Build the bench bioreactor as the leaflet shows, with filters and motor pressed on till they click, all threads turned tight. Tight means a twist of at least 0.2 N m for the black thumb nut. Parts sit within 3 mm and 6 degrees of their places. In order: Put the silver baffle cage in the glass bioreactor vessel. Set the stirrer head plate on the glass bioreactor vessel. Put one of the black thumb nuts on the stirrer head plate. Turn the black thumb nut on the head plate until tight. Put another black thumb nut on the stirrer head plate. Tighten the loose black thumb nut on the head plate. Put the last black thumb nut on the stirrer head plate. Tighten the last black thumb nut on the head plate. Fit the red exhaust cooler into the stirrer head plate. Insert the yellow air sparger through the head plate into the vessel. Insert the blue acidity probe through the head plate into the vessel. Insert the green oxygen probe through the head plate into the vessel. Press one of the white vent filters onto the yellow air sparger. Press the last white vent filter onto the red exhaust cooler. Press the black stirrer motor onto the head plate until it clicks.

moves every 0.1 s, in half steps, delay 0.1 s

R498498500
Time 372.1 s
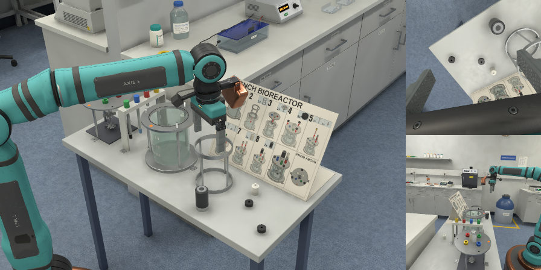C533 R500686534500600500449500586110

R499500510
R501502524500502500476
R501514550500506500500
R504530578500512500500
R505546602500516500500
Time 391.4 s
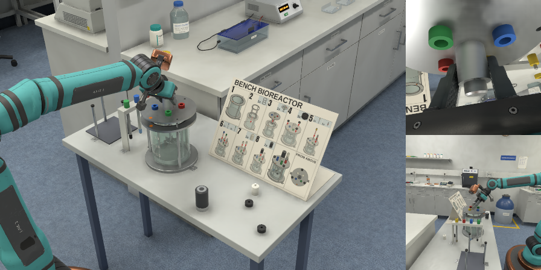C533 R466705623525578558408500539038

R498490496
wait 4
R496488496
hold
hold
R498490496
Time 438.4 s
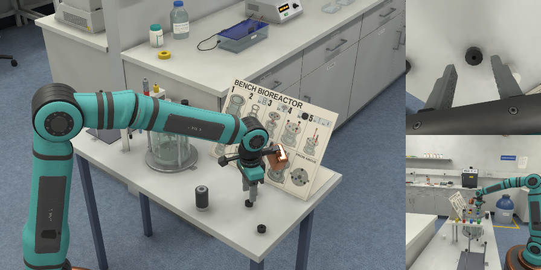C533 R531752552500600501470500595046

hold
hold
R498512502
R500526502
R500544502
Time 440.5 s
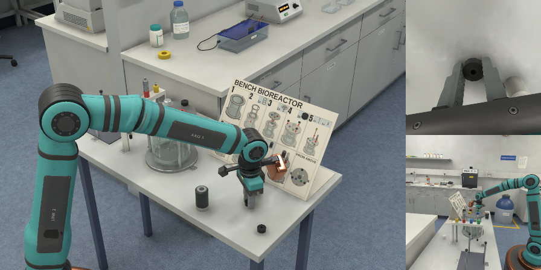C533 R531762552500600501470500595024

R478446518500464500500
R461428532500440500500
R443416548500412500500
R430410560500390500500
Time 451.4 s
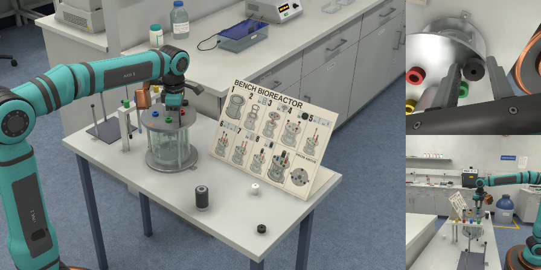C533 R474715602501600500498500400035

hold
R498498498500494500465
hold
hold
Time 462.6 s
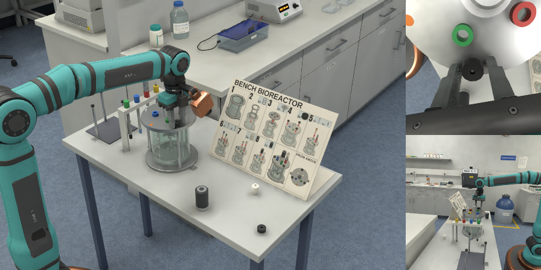C533 R474716602500600500565500576035

R500498498500348500500
R500498498500348500500
R500498498500348500500
R498496498500348500500
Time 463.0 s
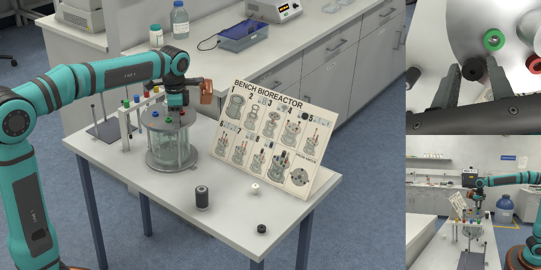C533 R474716602500600499487501599035

R498498498500348500500
R498498498500346500500
R500498498500346500500
R500498498500346500500
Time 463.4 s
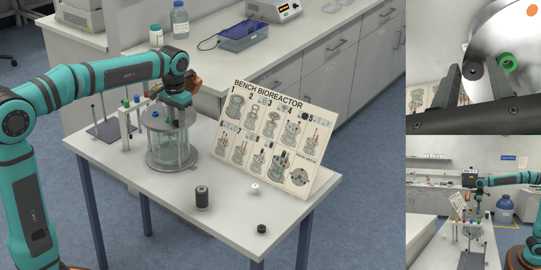C533 R474716602501600500418501558035

R500496498500348502500
R500496498498348502500
R500496498498348502500
R500498498500348500500
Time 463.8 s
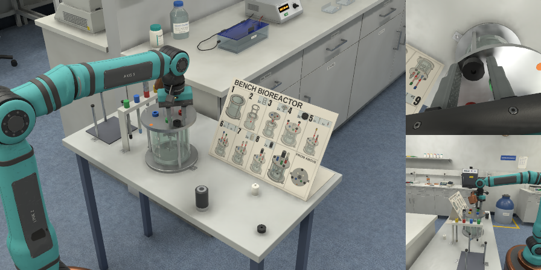C533 R474716602501600500402501478035

R498498498500348500500
R498498498500348500500
R498498498498346500500
R500498498498354500500
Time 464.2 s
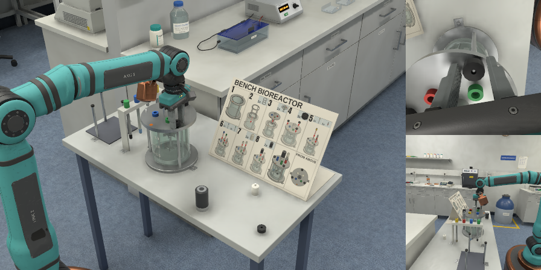C533 R474716602501600500450501413035

R500498498498392500500
hold
R498498498500476500500
R498498498500494500465
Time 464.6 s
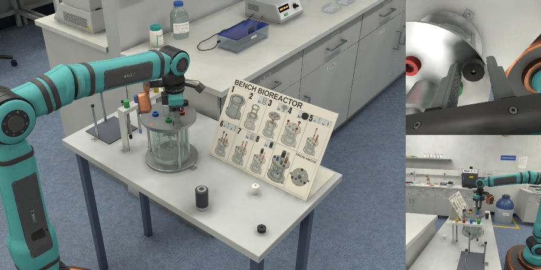C533 R474716602501600500513500401035

hold
hold
hold
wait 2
R500498498500546500500
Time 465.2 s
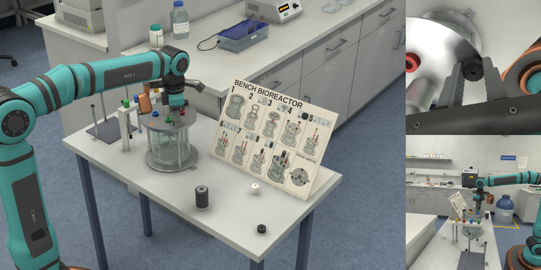C533 R474716602501600500516500401025

R498498498500592500500
R498498498500632500500
R498498498502646500500
R498498498502650500500
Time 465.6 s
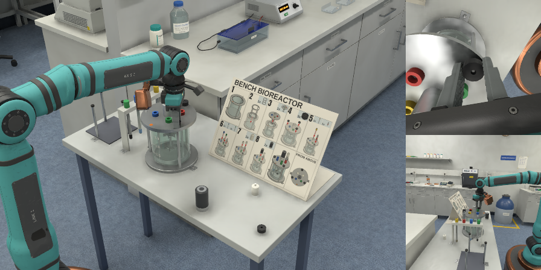C533 R474716602500600500480500402025

R500498498502652500500
R500498498502652498500
R500498500502654498500
R500498500502654498500
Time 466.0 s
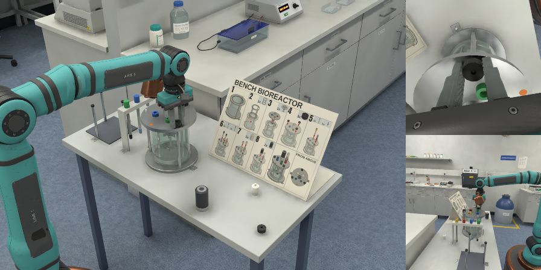C533 R474716602500600499414500448025

R500498500502652498500
R500498500502652498500
R500498500502652498500
R500498500500652498500
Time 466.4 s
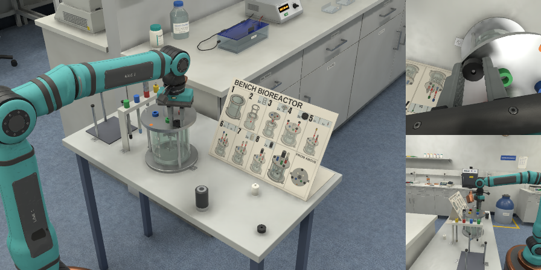C533 R474716602499600500404500528025

R500498500500652498500
R500498500500652498500
R500498500500654498500
R500498498500654498500
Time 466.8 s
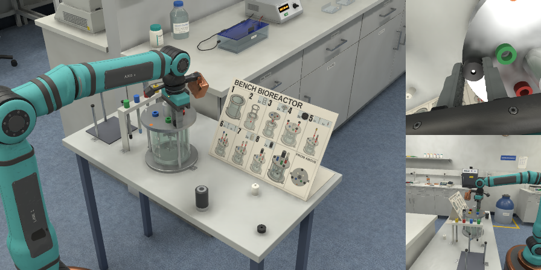C533 R474716602499600500456500590025

R500498498500654498500
R500498498500652498500
R500498498498652498500
R500498498498652498500
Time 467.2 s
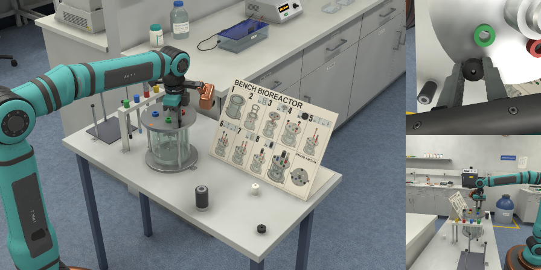C533 R474716602500600501537500593025

R500498498500652498500
R500498498500652500500
R500498498500654500500
R500498498500654500500
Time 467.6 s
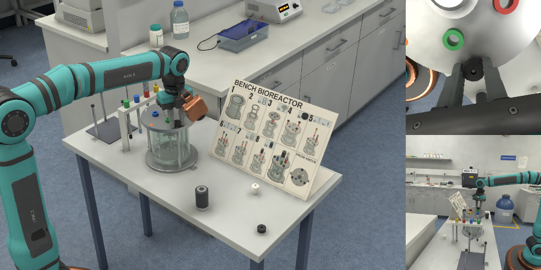C533 R474716602501600500594499535025

R500498498500646500510
R500498498500606500500
R500498498500562500500
hold
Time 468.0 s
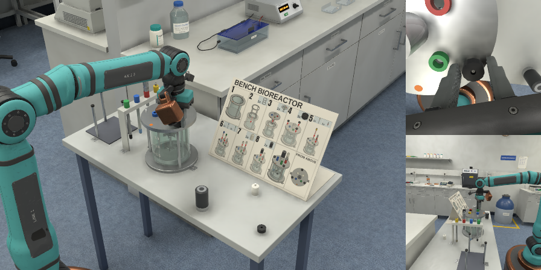C533 R474716602500600500591499459035

R498498498500500500500
R498498498500454500500
R498498498500408500500
R500496498500370500500
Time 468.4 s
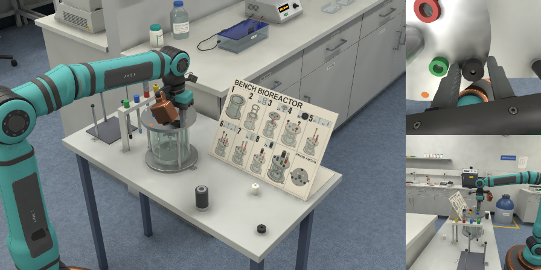C533 R474716602500600500589499454035

R500496498500354500500
R500496498500350500500
R498498498500348500500
R498498498500348500500
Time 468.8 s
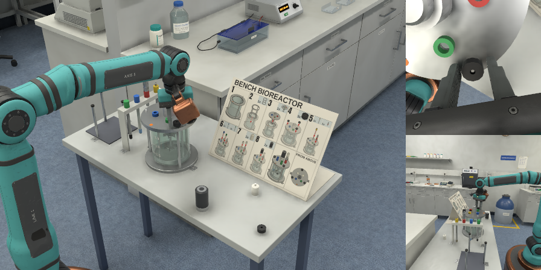C533 R474716602500600500597500524035

R498498498500346500500
R498498498500346500500
R498498498500346500500
R498498498500348500500
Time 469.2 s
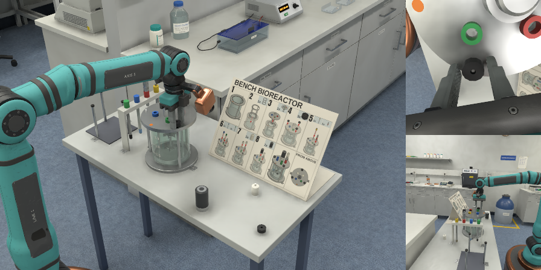C533 R474716602500600500547500588035

R500498498500348500500
R500498498500348500500
R500498498500348500500
R500498498500348500500
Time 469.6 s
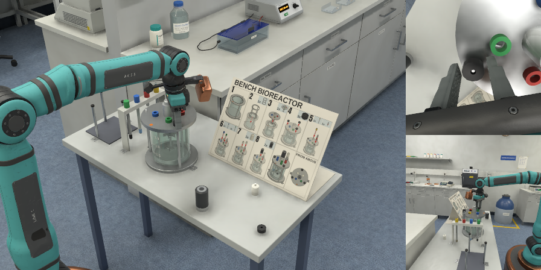C533 R474716602500600499467501594035

R498496498500348500500
R498496498500346500500
R498496498500346500500
R500498498500346502500
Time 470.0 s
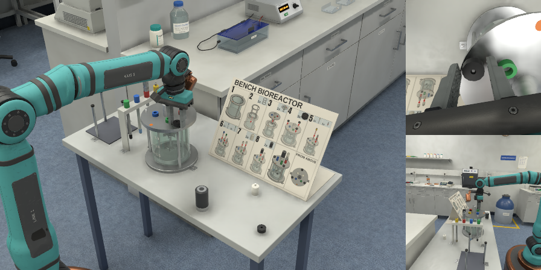C533 R474716602501600500408501539035

R500498498500348502500
R500498498498348502500
R500498498498348500500
R498498498498348500500
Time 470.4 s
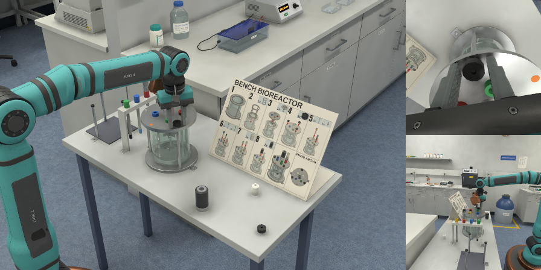C533 R474716602500600500409500458035

R500498498500348500500
R498498498500348500500
R500498498500354500500
R498498500498392500500
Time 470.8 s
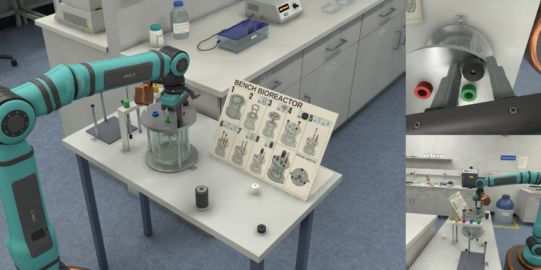C533 R474716602501600500470500405035

hold
hold
R500498498500494500465
hold
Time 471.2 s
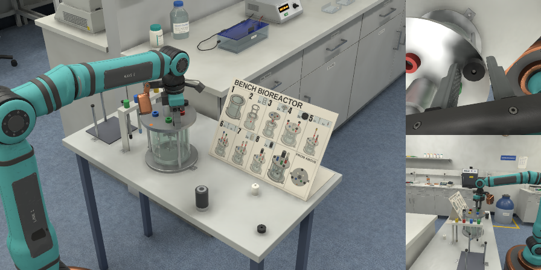C533 R474716602501600500516500401035

hold
hold
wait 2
R498498498500542500500
R498498498502584500500
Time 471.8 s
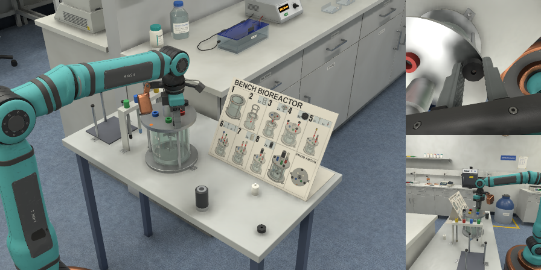C533 R474716602501600500517499401026

R498498498502620500500
R498498498502632500500
R498498498502636500500
R500498498502638500500
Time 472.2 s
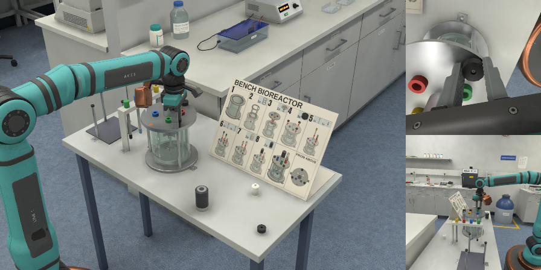C533 R474716602500600499466499406026

R500498498502638498500
R500498498502638498500
R500498498502638498500
R500498498502638498500
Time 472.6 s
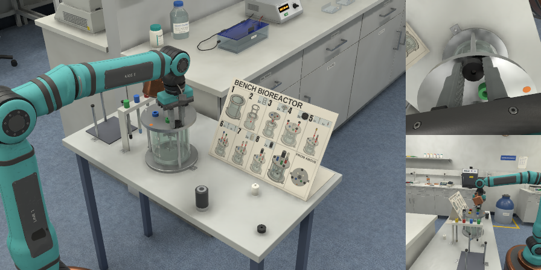C533 R474716602500600499411499455026

R500498498502638498500
R500498498502638498500
R500498498500638498500
R500498498500638498500
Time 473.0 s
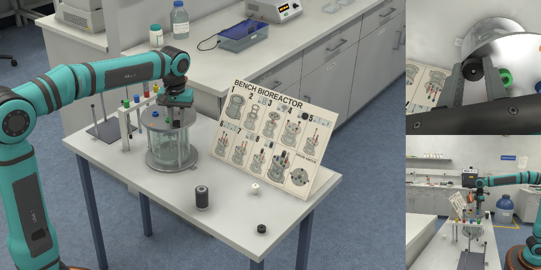C533 R474716602499600500404500528026

R500498498500638498500
R500498498500638498500
R500498498500638498500
R500498498500636498500
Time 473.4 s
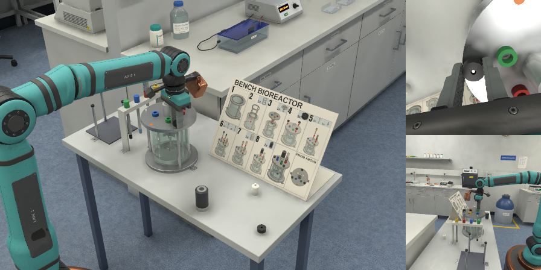C533 R474716602499600500449500586026

R500498498500620498500
R500498498498602498500
R500498498498586498500
R500498498498578498500
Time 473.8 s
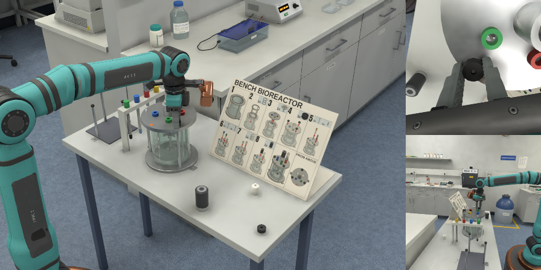C533 R474716602500600501514499599026

R500498498500576498500
R500498498500574500500
R500498498500574500500
R500498498500574500500
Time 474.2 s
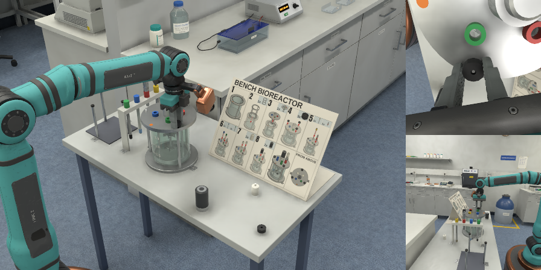C533 R474716602500600500554500584026

R500496498500576500500
R500496498500576500500
R500496498500576500500
R500496498500574500500
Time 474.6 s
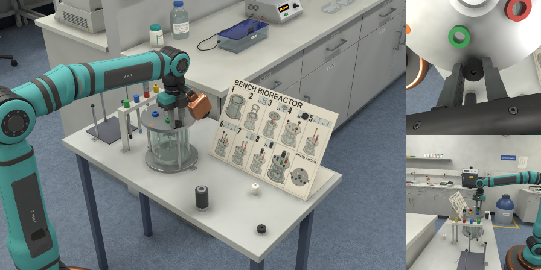C533 R474716602500600500583500556026

R500496498500574500500
R500498498500574500500
R500498498500576500500
R500498498500500500500
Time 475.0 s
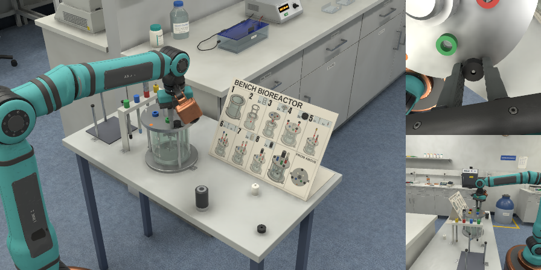C533 R474716602500600500598500519026

hold
hold
hold
hold
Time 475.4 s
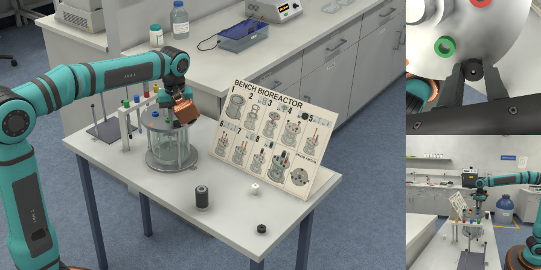C533 R474716602500600500599500517025

R500498498500504500500
R500498498500536500500
R500498498500566500500
R500498498500568500500
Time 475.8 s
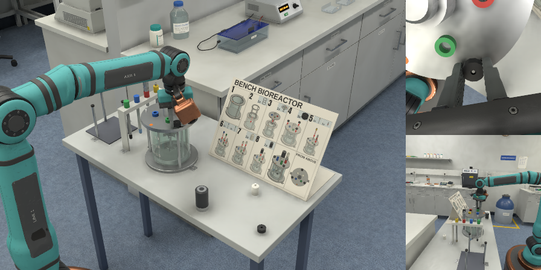C533 R474716602500600500599500516025

hold
hold
hold
hold
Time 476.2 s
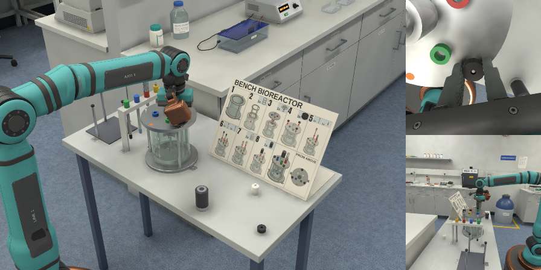C533 R474716602500600500599500489025

hold
R500498498500506498510
hold
R498498498
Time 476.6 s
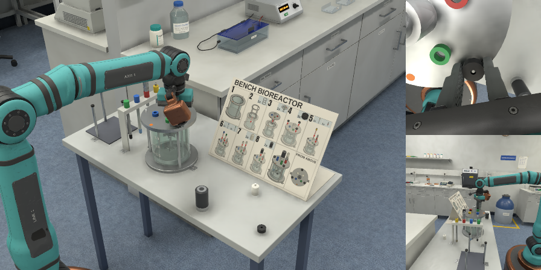C533 R474716602500600500599500487035

hold
hold
hold
R500478498
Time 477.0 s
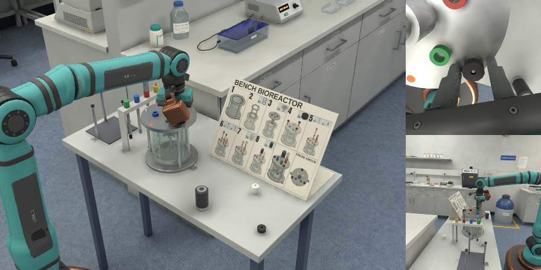C533 R474716602501600500599499486035

R502460496502498500511
R510448485502490500500
R523452467500480500500
R544476443500466500500
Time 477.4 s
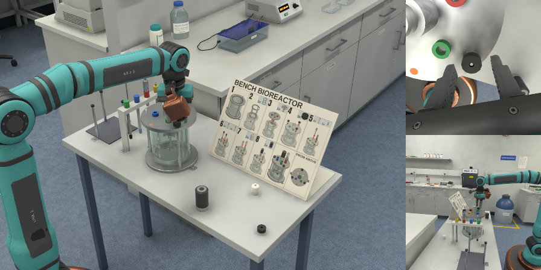C533 R474711601501600500599499488046

R562504419500454500500
R578532401500442500500
R585546390500432500500
R588554388500424500500
